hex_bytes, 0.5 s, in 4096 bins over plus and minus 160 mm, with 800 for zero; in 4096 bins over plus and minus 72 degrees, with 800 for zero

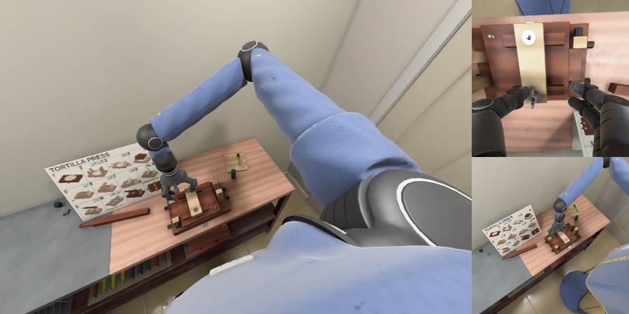R -266 704 379, 0 100 0, -94 1 -33, 70, tips 0 -47 175, 15 46 177, -15 45 177. Base. Head -30 49. Camera 1709, 0 76 66, 100 0 0

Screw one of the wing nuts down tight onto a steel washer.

77C9838028008008008B6800800800800800800800800800800800800800800
